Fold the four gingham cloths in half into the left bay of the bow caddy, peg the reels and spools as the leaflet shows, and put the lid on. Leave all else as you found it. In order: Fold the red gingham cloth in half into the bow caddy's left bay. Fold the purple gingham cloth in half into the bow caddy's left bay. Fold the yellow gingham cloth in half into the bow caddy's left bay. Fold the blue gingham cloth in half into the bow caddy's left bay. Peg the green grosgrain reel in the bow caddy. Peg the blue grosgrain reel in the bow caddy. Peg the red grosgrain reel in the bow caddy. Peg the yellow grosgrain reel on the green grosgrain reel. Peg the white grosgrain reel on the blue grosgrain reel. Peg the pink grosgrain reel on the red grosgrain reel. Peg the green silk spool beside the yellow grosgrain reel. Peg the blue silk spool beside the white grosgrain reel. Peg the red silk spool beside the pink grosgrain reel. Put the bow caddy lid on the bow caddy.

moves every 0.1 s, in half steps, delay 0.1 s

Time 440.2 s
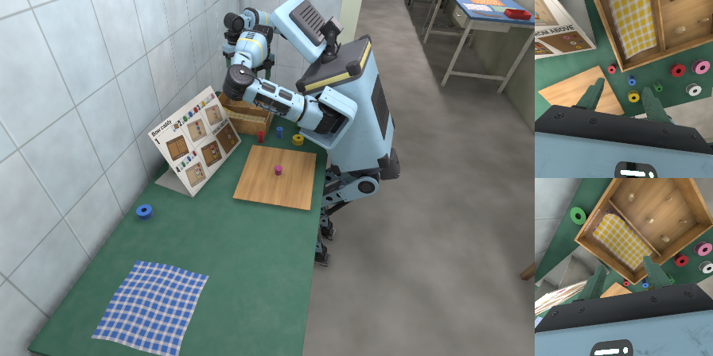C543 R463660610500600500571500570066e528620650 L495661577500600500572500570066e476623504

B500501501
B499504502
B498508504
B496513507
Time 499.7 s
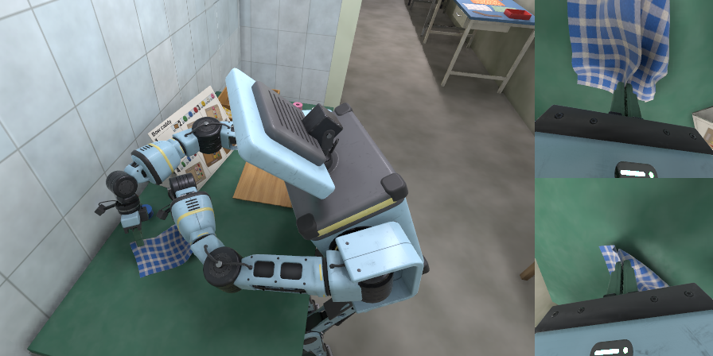C543 R403710395511595471464531588002e453650463 L441719417500600500458500591002e480671350

R512476488 L515464485496500499500e493476482
R514476488500498500500 L516464483496500497500e490462480
R514476488500496500500 L517464483494500497500e492460480
R514478488 L517464483494500497500e493462482
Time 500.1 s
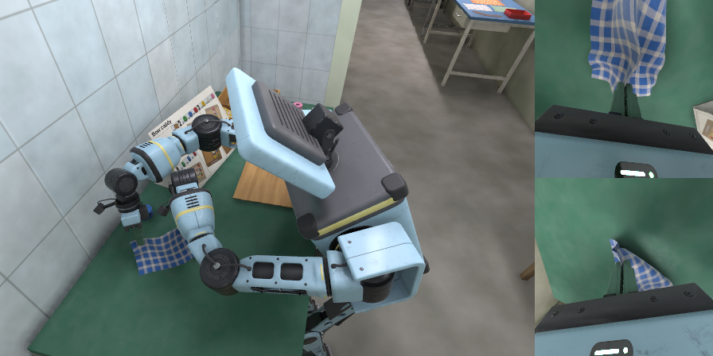C543 R406705392512595472462531587002e453647463 L444711413501600497457503590002e478665346

R513476486500496500500 L517464485496500497500e493456482
R513476486 L517464483496498497500e494454480
R515476487500496498500 L517464483496498497500e495454483
R514476488 L517464483494500497500e499456485
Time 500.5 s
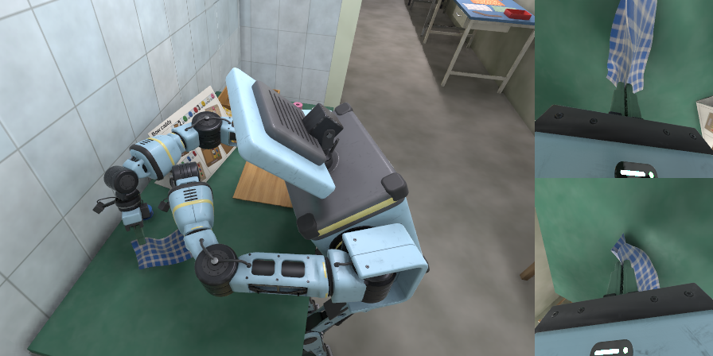C543 R409700389513595472460530587002e453645462 L448703409503600494457507590002e477655341

R513474486498498500500 L518464481494500497500e498462489
R513474484 L518464479494502497500e501462484
R516472483498502500500 L517466475491504496500e502454488
R516464479496504499500 L517464473489504496500e503448493
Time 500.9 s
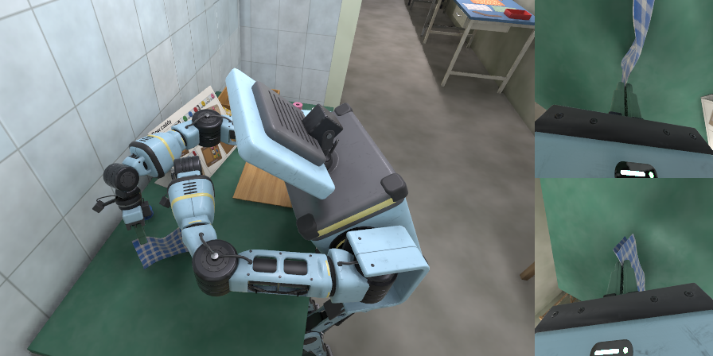C543 R412694386513595472459531586002e454641462 L452695405505599489458512590002e477645338

R516468481496504497500 L520466471487504493500e505450493
R514462478496504497500 L520462471487506493500e507446493
R515466476498506498500e505488495 L520466471489506494500e509448494
R515464476496506499500e503480493 L518466471489506494500e512448492
